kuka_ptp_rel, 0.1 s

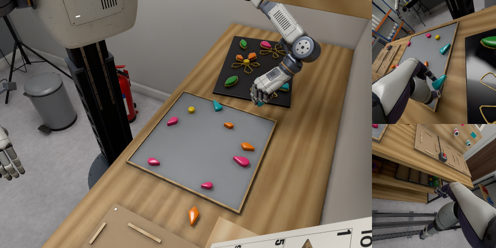R joints 80 125 -146 141 -15 -27 75, 190 -370 85, 0 0 -100, 100 0 0, 96, tips 15 -12 123, 21 106 124, 4 106 125, -13 107 122, -28 104 102. L joints 46 63 -64 76 112 -82 -111, 444 391 69, 0 0 -100, 38 92 0, 11, tips 15 -28 124, 15 -64 126, 6 -44 64, -10 -41 57, -22 -41 51. Torso joints 782. Base. Camera 876 -247 724, -56 40 -73, 60 80 -2

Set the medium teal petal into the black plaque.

L: PTP_REL {A1 0.33, A2 -0.14, A3 -0.11, A4 -2.96, A5 -1.34, A6 -3.03, A7 -5.63}
L: GRIP(0.0)
